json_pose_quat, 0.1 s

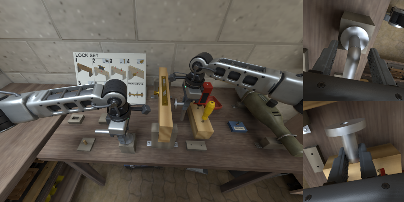R 499 -138 954, 0 7 -100, 100 -1 0, 18. L 355 117 934, 0 5 -100, -100 2 0, 50. Base. Head 2 44. Camera 122 3 1342, 72 2 -69, 3 -100 0
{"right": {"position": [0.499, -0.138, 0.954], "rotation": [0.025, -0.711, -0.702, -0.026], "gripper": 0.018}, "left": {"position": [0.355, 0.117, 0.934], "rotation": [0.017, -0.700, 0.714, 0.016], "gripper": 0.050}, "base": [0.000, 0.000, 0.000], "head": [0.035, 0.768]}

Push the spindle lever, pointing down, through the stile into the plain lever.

{"right": {"position": [0.499, -0.138, 0.955], "gripper": 0.000}, "left": {"position": [0.354, 0.118, 0.927], "rotation": [0.016, -0.700, 0.714, 0.016]}}
